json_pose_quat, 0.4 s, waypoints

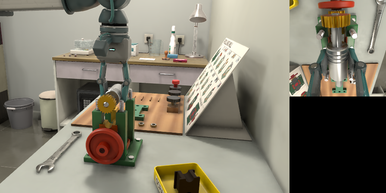R 777 38 157, -1 0 -100, -100 0 1, 36. Base. Camera 931 -569 336, -13 95 -28, 99 14 3
{"arm": {"position": [0.777, 0.038, 0.157], "rotation": [0.001, 0.707, -0.707, -0.003], "gripper": 0.036}, "base": [0.000, 0.000, 0.000]}

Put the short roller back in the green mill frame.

{"arm": {"position": [0.777, 0.038, 0.148], "gripper": 0.001}}
